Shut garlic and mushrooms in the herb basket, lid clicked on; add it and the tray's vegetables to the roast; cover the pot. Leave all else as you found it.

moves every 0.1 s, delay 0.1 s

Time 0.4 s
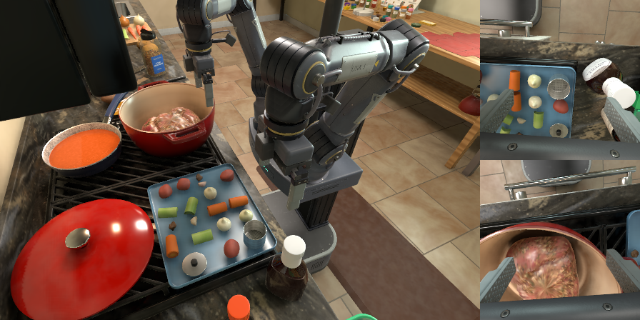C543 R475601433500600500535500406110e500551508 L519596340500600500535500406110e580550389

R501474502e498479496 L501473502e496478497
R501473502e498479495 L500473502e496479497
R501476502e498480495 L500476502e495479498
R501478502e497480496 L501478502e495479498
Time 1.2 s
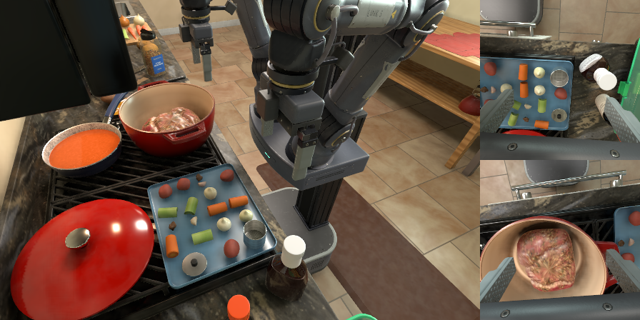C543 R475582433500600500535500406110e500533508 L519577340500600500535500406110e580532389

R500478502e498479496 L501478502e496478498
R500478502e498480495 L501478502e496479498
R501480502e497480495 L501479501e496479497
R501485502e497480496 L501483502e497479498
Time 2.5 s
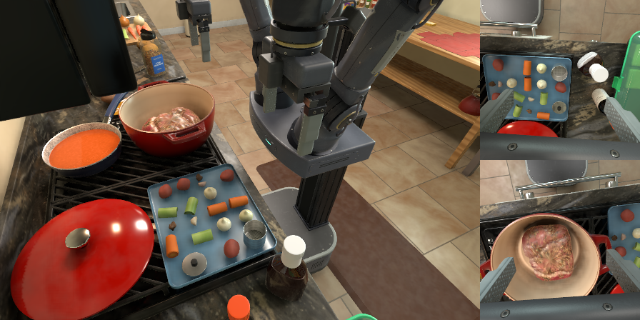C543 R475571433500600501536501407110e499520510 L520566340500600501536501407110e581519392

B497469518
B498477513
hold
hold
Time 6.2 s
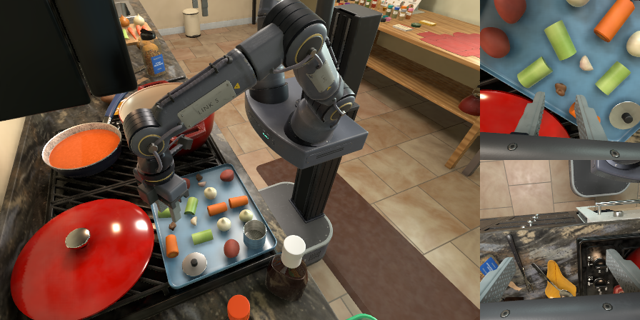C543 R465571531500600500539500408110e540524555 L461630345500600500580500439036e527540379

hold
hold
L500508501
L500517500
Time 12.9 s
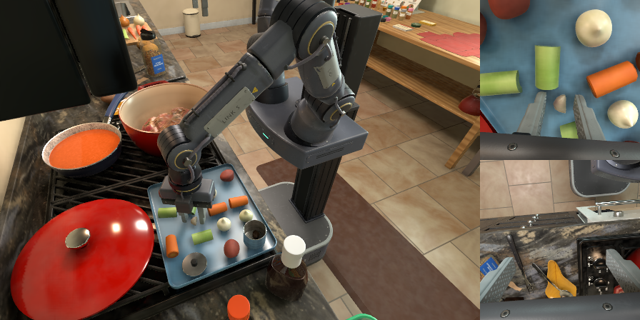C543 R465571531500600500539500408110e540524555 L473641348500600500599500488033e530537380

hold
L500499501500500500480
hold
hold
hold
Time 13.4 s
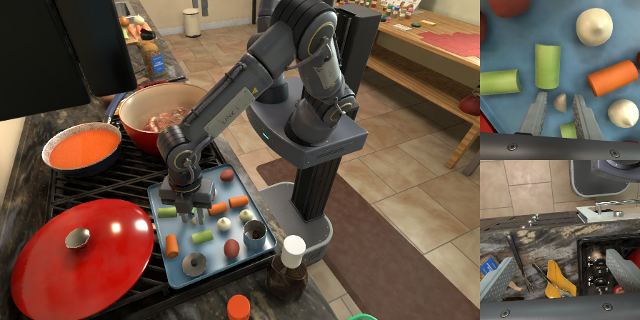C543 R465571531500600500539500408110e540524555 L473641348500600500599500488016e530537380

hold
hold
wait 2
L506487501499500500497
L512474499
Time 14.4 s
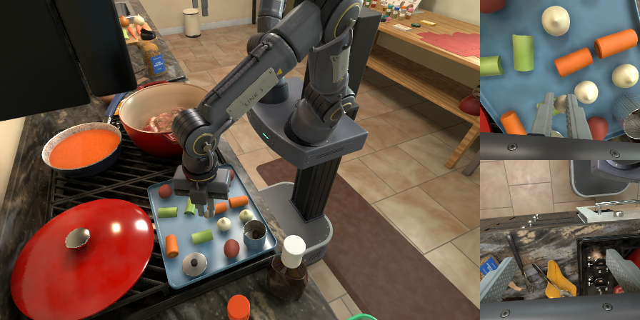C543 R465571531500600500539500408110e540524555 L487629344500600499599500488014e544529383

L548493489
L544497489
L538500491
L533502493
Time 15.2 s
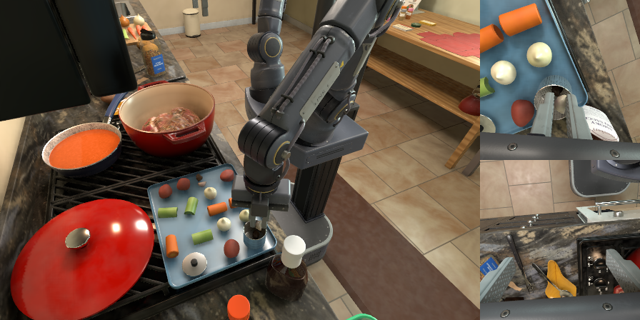C543 R465571531500600500539500408110e540524555 L512631337500600500599500488014e558526384

hold
hold
L500499502500500500516
hold
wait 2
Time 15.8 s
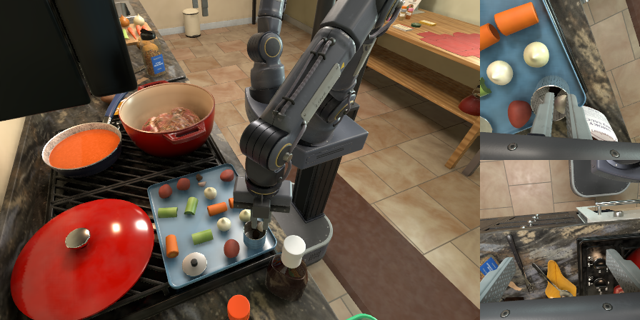C543 R465571531500600500539500408110e540524555 L512631337500600500599500488015e558526384

hold
hold
L499499503
L493494510500499500500
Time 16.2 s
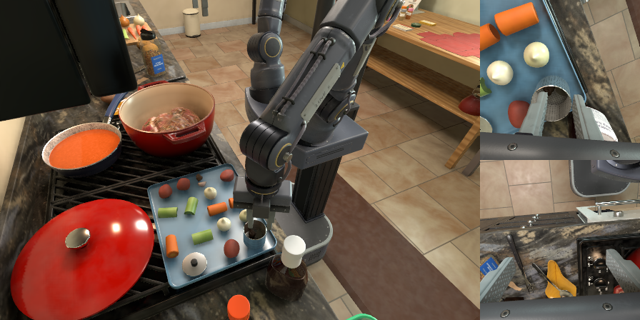C543 R465571531500600500539500408110e540524555 L512631338500600500599500488030e558526384

L486489519500497500500
L478490529500494500500
L472494535500491500500
L469498539500488500500
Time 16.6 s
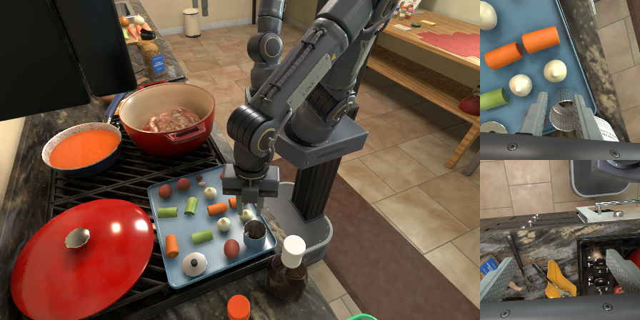C543 R465571531500600500539500408110e540524555 L504627348500600500600500496030e557524387

L468501541500486500500
L467502542500485501500
L468503541500485501500
L468503541500486500500
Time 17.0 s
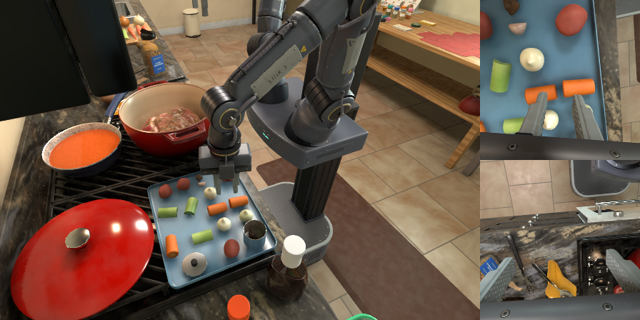C543 R465571531500600500539500408110e540524555 L490628364500600500599500516030e550524390

L468503540500486500500
L471503536500488501500
L475503533500490501500
L478502529500492500500
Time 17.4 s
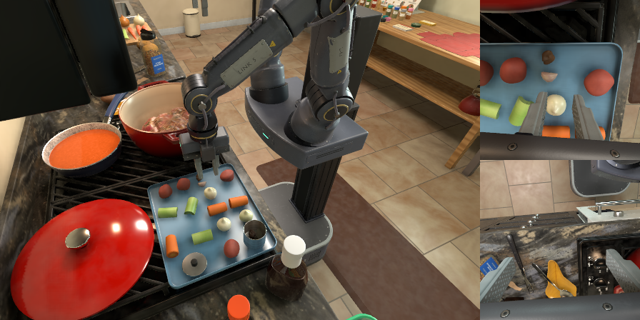C543 R465571531500600500539500408110e540524555 L478630379500600499594500533030e541525394

L482501523500494500500
L490501514500496500500
L497500507
hold
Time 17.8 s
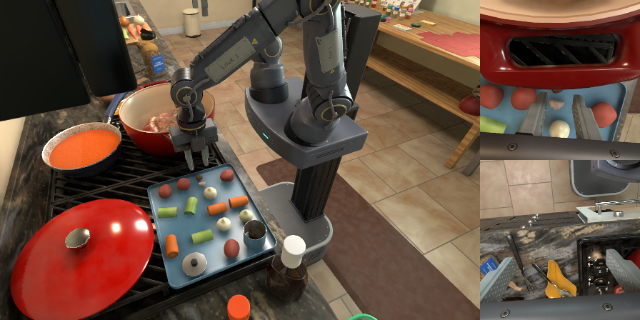C543 R465571531500600500539500408110e540524555 L473630385501600499592500539030e536525397

hold
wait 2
L500500500
hold
L501500501
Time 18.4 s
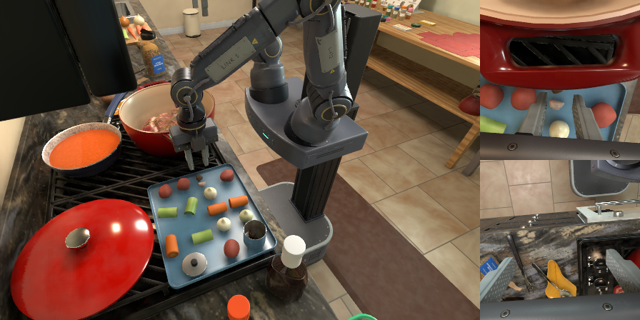C543 R465571531500600500539500408110e540524555 L473630385500600500592500539030e536525397

hold
hold
L500509501
L499518500
L500523500
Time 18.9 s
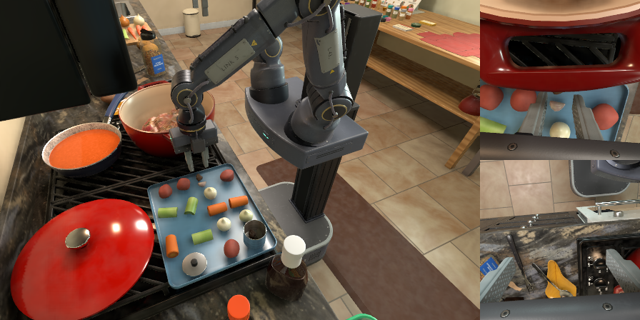C543 R465571531500600500539500408110e540524555 L473634385500600500592500539030e534526396

L500521501
L501518502500500501500
L501514502
L501507501
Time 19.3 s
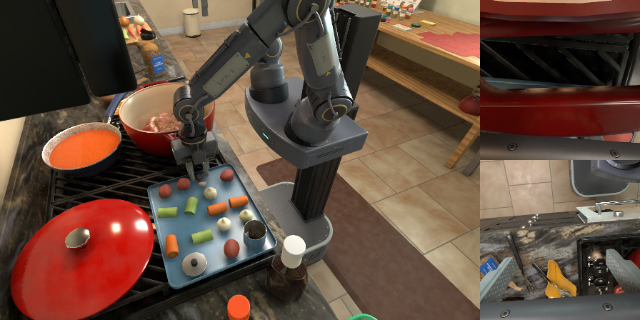C543 R465571531500600500539500408110e540524555 L472642385500600500592500539030e530529395

hold
L500499501500500500500
hold
L501500502500500500484
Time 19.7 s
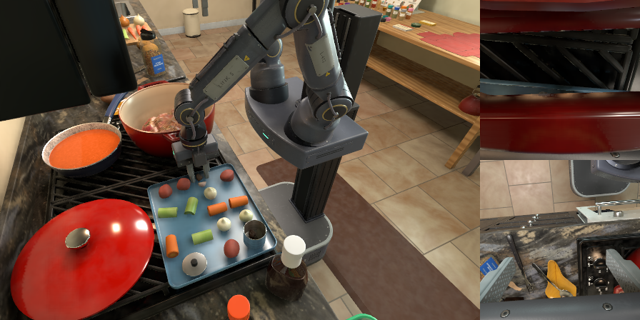C543 R465571531500600500539500408110e540524555 L472642385500600500592500539030e529529395

L501500502
hold
hold
hold
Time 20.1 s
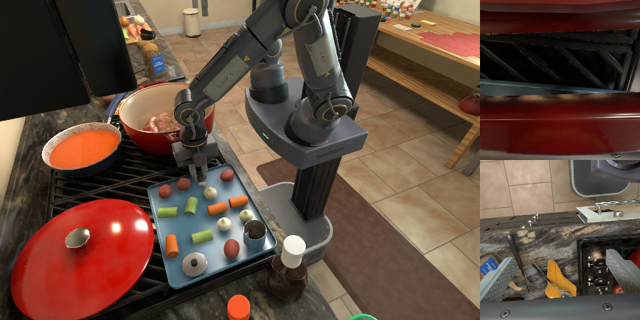C543 R465571531500600500539500408110e540524555 L472642385500600500592500539017e529529395

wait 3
L504487496e508498494
L509476490
L517472480
L524478471
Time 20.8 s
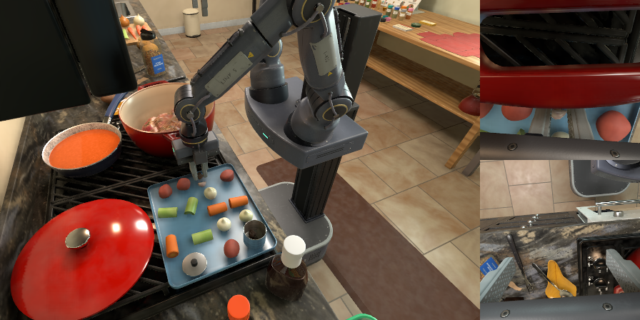C543 R465571531500600500539500408110e540524555 L475636382500600500592500539017e537526394

L529483464
L532488461
L533492459
L533494458
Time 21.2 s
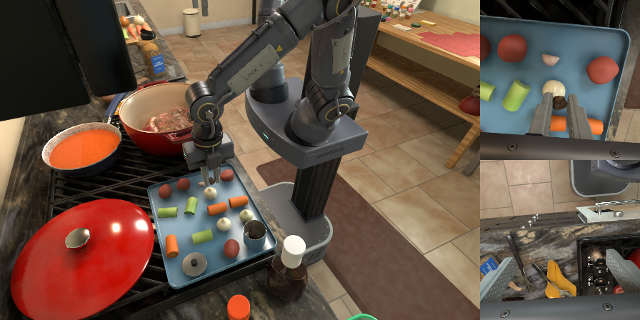C543 R465571531500600500539500408110e540524555 L487629366500600500592500539017e548524390

L533496459
L532497461
L531498462
L528500465
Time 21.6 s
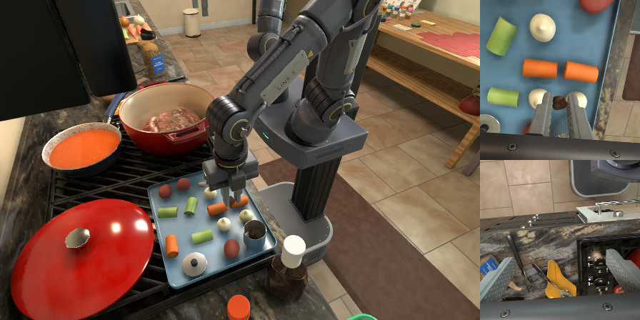C543 R465571531500600500539500408110e540524555 L500628348500600500592500539017e553525387

L524502470
L520504476
L516507482
L510509488
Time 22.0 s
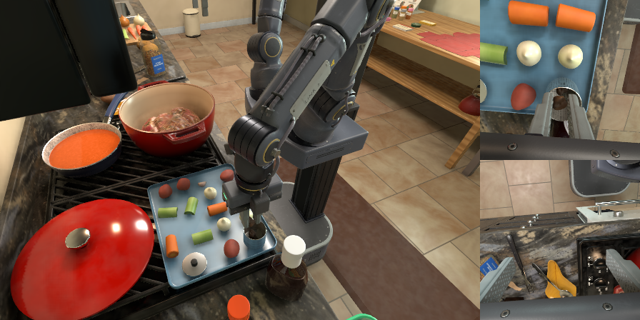C543 R465571531500600500539500408110e540524555 L509629336500600500592500539017e554526384

L505506495
L502502499
hold
hold
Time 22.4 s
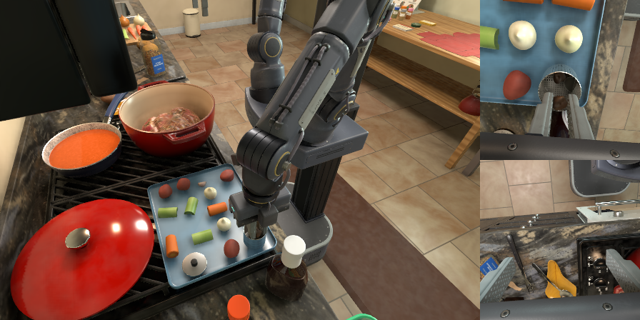C543 R465571531500600500539500408110e540524555 L511632333500600500592500539017e554527383

hold
hold
L500499503
hold
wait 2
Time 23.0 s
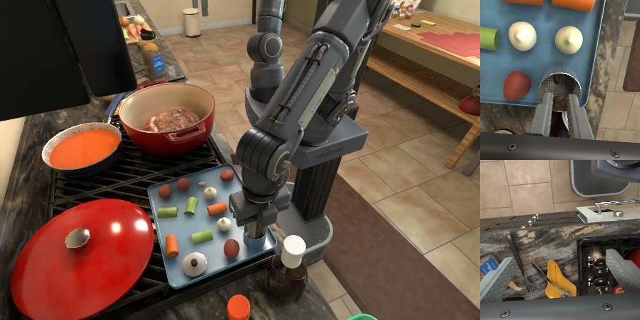C543 R465571531500600500539500408110e540524555 L511632334500600500592500539017e554527383

L501499502500500500512
hold
hold
hold
L500492502500502500500
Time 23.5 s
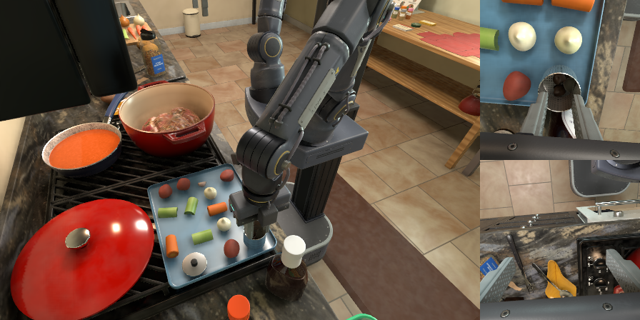C543 R465571531500600500539500408110e540524555 L511631334500600500592500539029e554527383

L499479502500505500500
L498469504499509500500
L496468507499515500500
L493472510500519500500
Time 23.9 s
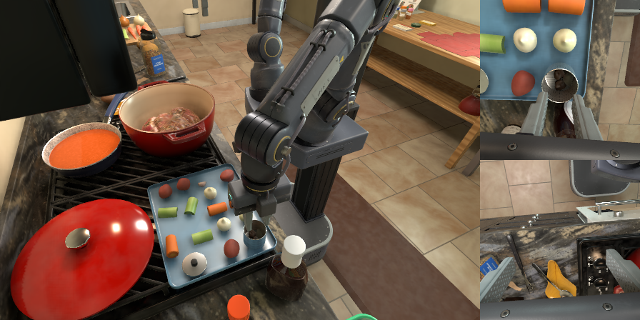C543 R465571531500600500539500408110e540524555 L510621335500600499596500527029e558524386

L491477513500520500500
L489482516500520500500
L487487518500520500500
L486492519500520500500
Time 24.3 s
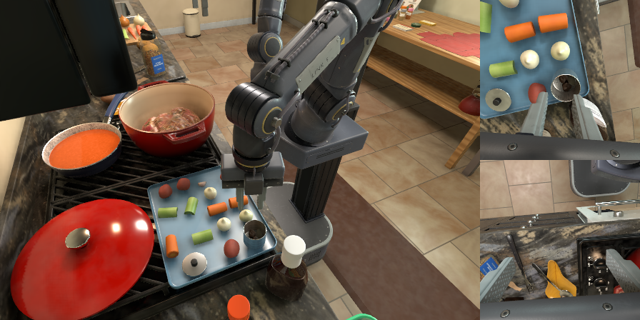C543 R465571531500600500539500408110e540524555 L505613340500600500600500499029e560523389

L486497519500520500500
L486501520500520500500
L487504519500520500500
L486505519500520500500
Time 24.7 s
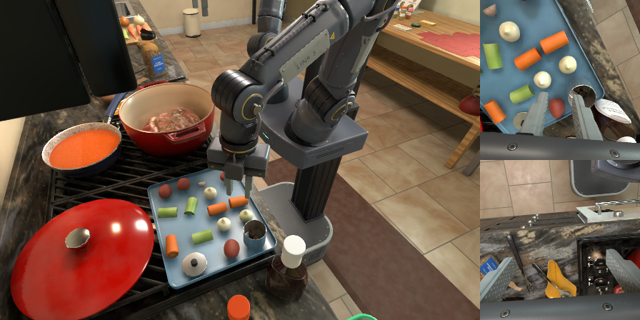C543 R465571531500600500539500408110e540524555 L499613348500600500595500470029e560523389

L487506518500520500500
L487507518500520500500
L488508517500520500500
L488508517500520500500
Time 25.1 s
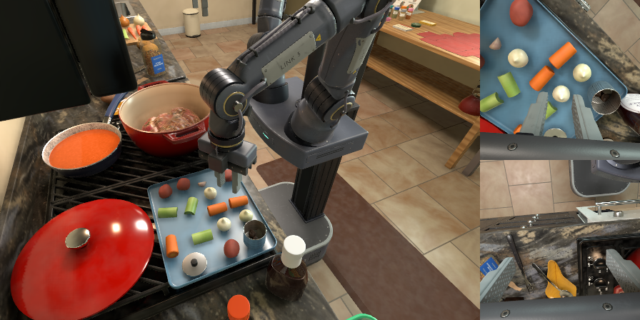C543 R465571531500600500539500408110e540524555 L494616354500600500583500444029e557523389

L488509517500520500500
L487509517500520500500
L488509517500520500500
L487509518500520500500
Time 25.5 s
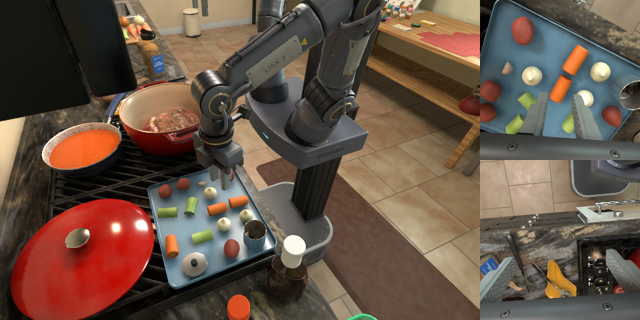C543 R465571531500600500539500408110e540524555 L488620361500600500563500422029e553524388

L487509518500519500500
L486510519500520500500
L486510519500520501500
L486510519500519501500
